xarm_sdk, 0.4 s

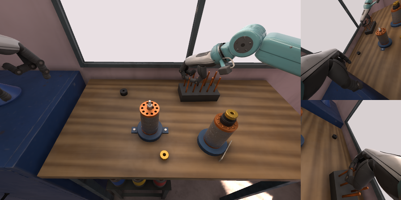R 607 -143 945, 6 6 -100, 67 74 8, 0, tips 18 36 105, 20 53 107, 6 44 72. L 419 288 1078, 0 0 -100, -87 50 0, 48, tips 15 -3 124, 15 -90 125, 6 -44 74. Base. Head 1 46. Camera 189 1 1268, 69 1 -72, 2 -100 0
right.set_servo_cartesian([606.7, -143.2, 945.2, 175.3, 0.1, 138.0])
right.set_gripper_position(0)
right.move_thumb(17.6, 36.1, 105.4)
right.move_index(19.6, 52.8, 106.9)
right.move_middle(6.3, 43.6, 72.1)
left.set_servo_cartesian([419.1, 288.5, 1077.6, -179.9, 0.0, -120.0])
left.set_gripper_position(429)
left.move_thumb(15.0, -3.3, 124.4)
left.move_index(15.0, -89.9, 125.5)
left.move_middle(6.0, -43.7, 74.0)
base.move(0.0, 0.0, 0.0)
head.move(1.0, 46.1)

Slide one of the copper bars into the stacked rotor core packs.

right.set_servo_cartesian([606.6, -143.3, 961.5, 175.3, 0.0, 138.0])
right.set_gripper_position(2)
right.move_thumb(17.7, 42.1, 103.6)
right.move_index(20.2, 48.0, 105.1)
right.move_middle(6.3, 43.7, 67.6)
left.set_servo_cartesian([419.1, 288.7, 1077.4, -179.8, 0.0, -120.0])
left.set_gripper_position(431)
left.move_thumb(15.1, -2.6, 124.3)
left.move_index(15.1, -90.1, 125.5)
left.move_middle(5.7, -43.9, 73.3)
base.move(-0.2, 0.0, 0.0)
